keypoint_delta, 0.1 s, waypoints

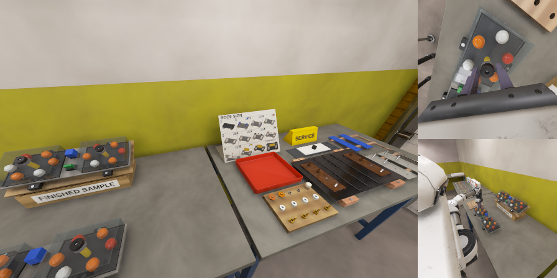R -640 467 104, 0 100 -1, -85 0 52, 38. Base. Camera 581, 0 53 85, 100 0 0

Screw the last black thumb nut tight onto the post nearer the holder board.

R500500500489499507512499494 B500500500
